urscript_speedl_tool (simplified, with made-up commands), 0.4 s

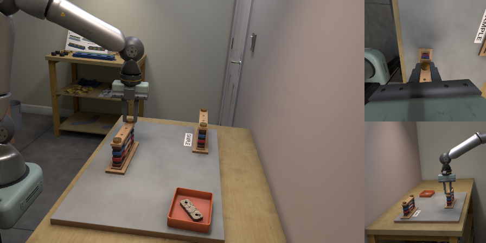R -141 377 918, 0 100 0, 100 0 5, 24. Base. Camera 501, 3 38 93, 100 -8 0

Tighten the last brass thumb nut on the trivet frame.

speedl(in_tool([-0.001, 0.000, 0.001, 0.00, 0.00, 1.98]), a=5)
rq_move(207)
set_base([0.000, 0.000, 0.000])
